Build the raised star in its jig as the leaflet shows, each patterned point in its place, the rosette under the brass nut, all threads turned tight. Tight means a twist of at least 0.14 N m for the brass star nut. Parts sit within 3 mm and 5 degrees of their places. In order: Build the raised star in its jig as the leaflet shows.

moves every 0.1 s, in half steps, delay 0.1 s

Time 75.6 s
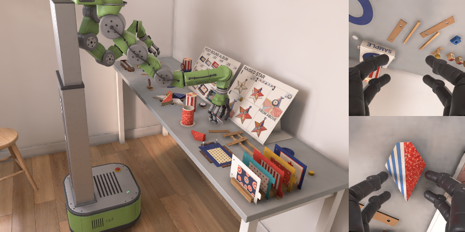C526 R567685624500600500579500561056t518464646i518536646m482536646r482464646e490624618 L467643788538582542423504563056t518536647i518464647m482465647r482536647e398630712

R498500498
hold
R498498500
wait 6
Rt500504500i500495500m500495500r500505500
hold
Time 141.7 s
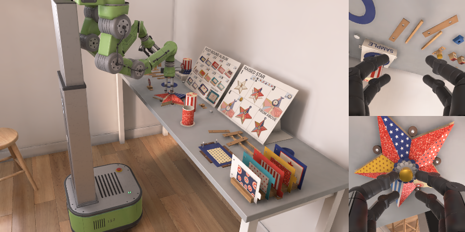C526 R498671694500600500510500401026t518479647i518521646m482521646r482479646e451621634 L469643787538582542422504563056t518536647i518464647m482465647r482536647e401632712

R502500494500466500500
R500500496500486500500
hold
R498498498
Re496472496
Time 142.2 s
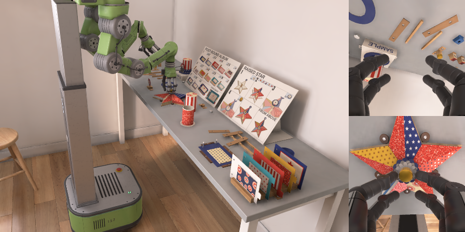C526 R498672693500600500540500408026t518479647i518521646m482521646r482479646e450620633 L469643787538582542422504563056t518536647i518464647m482465647r482536647e401632712

Re498472498 Le500502500
hold
hold
Rt500503500i500498500m500498500r500502500
R498500498500500498500t500505500i500496500m500496500r500505500
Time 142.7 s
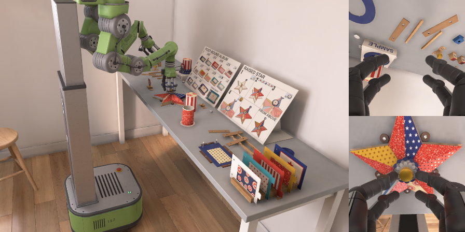C526 R498671693500600500540500408026t518479647i518521646m482521646r482479646e450616633 L469643787538582542422504563056t518536647i518464647m482465647r482536647e401632712

Rt500505500m500496500
Rt500499500i500496500m500496500r500505500
R500500498500502500500t500501500i500499500m500499500r500501500
R500500500500506500500t500507497i500493497m500493497r500507497
R498500502500524500500t500513495i500485494m500486494r500513494
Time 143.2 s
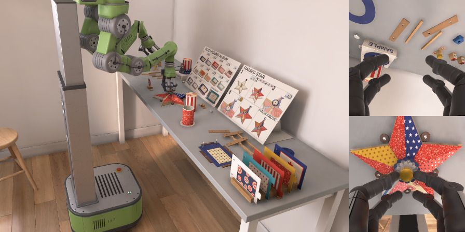C526 R498672693500600500539500408020t518481647i518518647m482516646r482485646e450617633 L469643787538582542422504563056t518536647i518464647m482465647r482536647e401632712

R496500504500546500500t500515494i500481492m500483492r500517492
R499498510500574500500m500488495r500512495
R499498514502596500500i500482493
R503498514502608500500
R505498514500612500500
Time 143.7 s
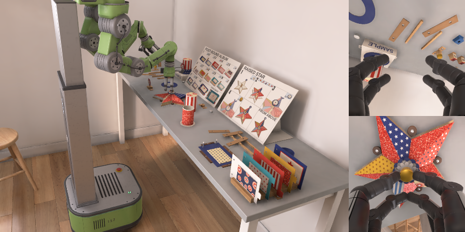C526 R498672695500600500489500401016t518484646i518516646m482506642r482495642e451619635 L469643787538582542422504563056t518536647i518464647m482465647r482536647e401632712

R509498513500614500500
R511498511500612500500
R515498507500612500500
R516498505500612500500
R516498501500614500500
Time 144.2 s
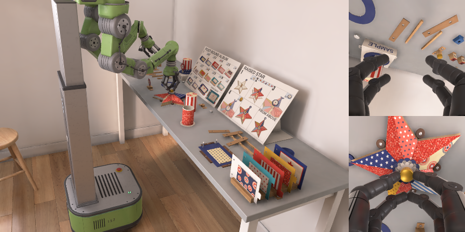C526 R501672699500600500405500469016t518484646i518516646m482506642r482495642e455623639 L469643787538582542422504563056t518536647i518464647m482465647r482536647e401632712

R518498497500614500500
R517498493500614500500
R515498489500612498500
R513498487500612498500
R511498483500612500500
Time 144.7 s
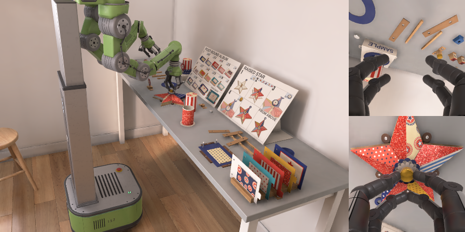C526 R505672699500600500419500558016t518484646i518517646m482506642r482495642e457626640 L469643787538582542422504563056t518536647i518464647m482465647r482536647e401632712

R507498481500612500500
R502500480500614500500
R500500480500614500500
R496498480500612500500
R493498483500612500500
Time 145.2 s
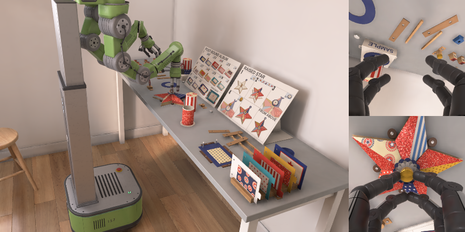C526 R507672694500600500519500598016t518484646i518516646m482506642r482495642e457632638 L469643787538582542422504563056t518536647i518464647m482465647r482536647e401632712

R491500483500612500500
R487500485500612500500
R485498487500612500500
R485498491500604500500
R486500495500588500500
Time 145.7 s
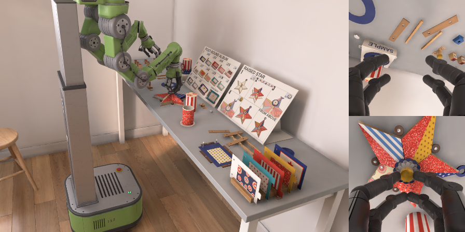C526 R504672690501600500590499543016t518484646i518516646m482506642r482495642e455635636 L469643787538582542422504563056t518536647i518464647m482465647r482536647e401632712

R490500497500560500500
R496500498500532500500
R498498498500514500500t500511496i499484494m500495498r500505498
Rt500513495i499482493m500493497r500507497
Rt500514494i499482492m500492497r500508496
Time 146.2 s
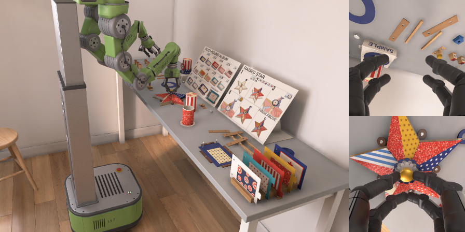C526 R502672690501600500600499496016t518484646i518516646m482506642r482494642e454637636 L469643787538582542422504563056t518536647i518464647m482465647r482536647e401632712

Rt501513495i499484493m500494498r500506497
Rt501510496i499487495m500495498r500505498
Rt500503499i500495499m500498499r500502499
R500498498500498500500t499499500i500501500m500501500r500499500
R500498498500492500500t499499500i500501500r500499500
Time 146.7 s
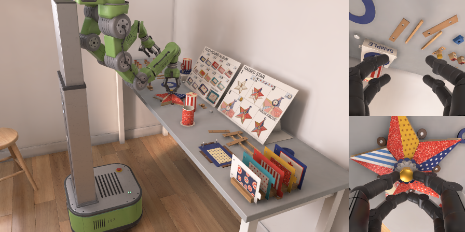C526 R502672690501600500600499496018t518483647i518516646m482507643r482494643e454637636 L469643787538582542422504563056t518536647i518464647m482465647r482536647e401632712

R502498498500480500500t500499500i500502500m500502500r500498500
R506498500500450500500t500498500i500502500m500502500r500498500
R512498501500420500500t500497500i500503500m500503500r500497500
R514500503500398500500
R515500507500388500500t500499500i500501500m500506502r500493502
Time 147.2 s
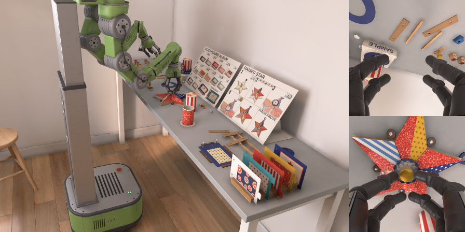C526 R504672691500600500592500540025t518479647i518520646m482510643r482491643e455636636 L469643787538582542422504563056t518536647i518464647m482465647r482536647e401632712

R513498511500382500500m500508503r500492503
R509496515502380500500t501500500m500508503r500491503
R505498516502380500500m500506502
R501498516500380500500r500496501
R497498516500382500500
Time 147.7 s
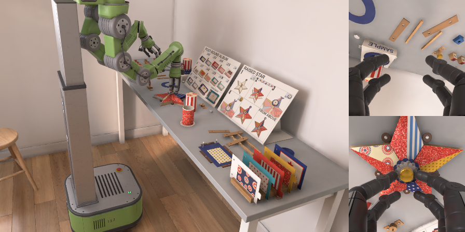C526 R507672694500600500507500600026t519479647i518521646m482519646r482481646e457632639 L469643787538582542422504563056t518536647i518464647m482465647r482536647e401632712

R493498517500380500500m500501500
R489498515502380498500m500501500
R485498511502380500500
R483500507500382500500
R482500505500382500500
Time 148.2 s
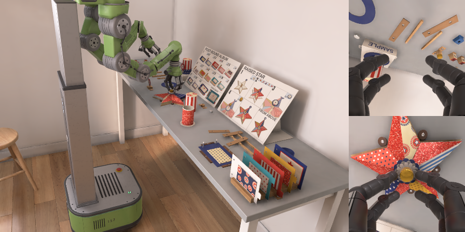C526 R505672699500600500414500551026t519479647i518521646m482521646r482480646e457628641 L469643787538582542422504563056t518536647i518464647m482465647r482536647e401632712

R480500502500380500500
R480498498500380500500
R481498493500382500500
R481498489500382500500
R485500485502380500500
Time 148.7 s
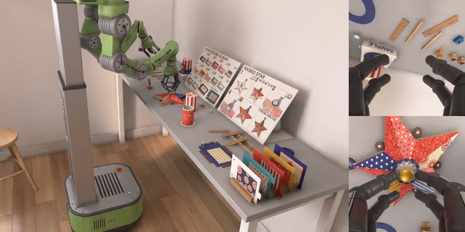C526 R499672699500600500421500438026t519479647i518521646m482521646r482480646e453624638 L469643787538582542422504563056t518536647i518464647m482465647r482536647e401632712

R487500481500380500500
R491498481500380500500
R495498480500382500500
R501500482500392500500
R503500482500406500500
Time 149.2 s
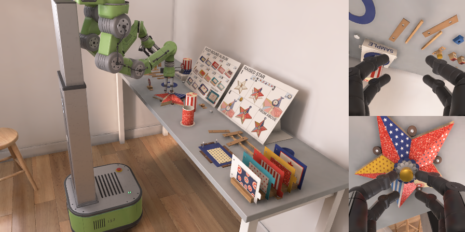C526 R497672694500600500508500400026t519479647i518521646m482521646r482480646e451621634 L469643787538582542422504563056t518536647i518464647m482465647r482536647e401632712

R503500488500436500500
R502498494500466500500
R500498496500486500500
hold
hold
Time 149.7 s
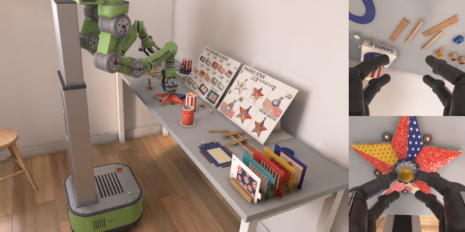C526 R498672693500600500547500412026t519479647i518521646m482521646r482480646e450619633 L469643787538582542422504563056t518536647i518464647m482465647r482536647e401632712

Rt500504499i500498500m500498500r500502500
R498498500t500506499i500495500m500496500r500504500
Rt500505500m500496500r500504500
Rt500499500i500495500m500496500r500504500
R498500498500502500500t500502499i500496499m500497499r500503499
R498500498500506500500t500508497i500489496m500491497r500509497
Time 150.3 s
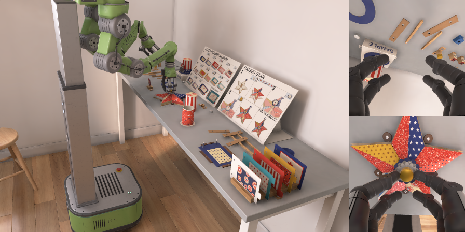C526 R498672693500600500547500412020t519482647i518517647m482516646r482484646e450619633 L469643787538582542422504563056t518536647i518464647m482465647r482536647e401632712

R496500502500524500500t500514495i500483492m500485493r500515493
R496500504500548500500t500514495i500481492m500484493r500516493
R497498510500576500500t500514495i500480492
R497498514500598500500
R501498516500610500500r500508497
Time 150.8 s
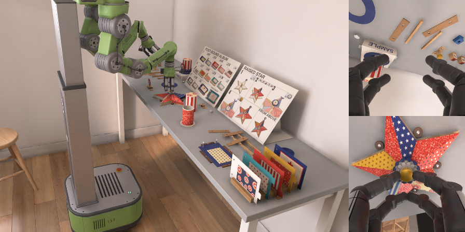C526 R498672695500600500505500400016t519484646i518516646m482506642r482494642e451621634 L469643787538582542422504563056t518536647i518464647m482465647r482536647e401632712

R505498516500614500500t500514494
R507500514500616500500
R511500511500616498500
R513498509500616500500
R516498505500616500500
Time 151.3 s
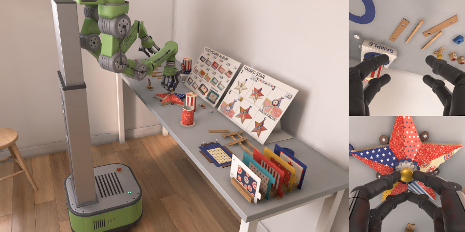C526 R500672699500600500416500446016t518484646i518516646m482506642r482495642e453625638 L469643787538582542422504563056t518536647i518464647m482465647r482536647e401632712

R516500501500616500500
R516500497500616498500
R516498495500616498500
R515498491500616500500
R513500487502614500500
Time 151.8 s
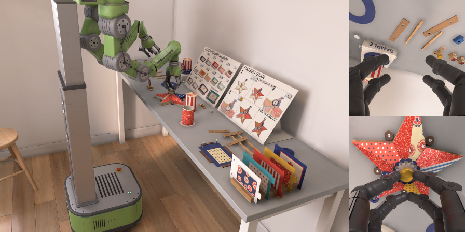C526 R505672699500600500418500557016t518484646i518516646m482506642r482495642e457629641 L469643787538582542422504563056t518536647i518464647m482465647r482536647e401632712

R511500483502614500500
R509498481500616500500
R505500482500616500500
R500500480500616500500
R496498480500616500500
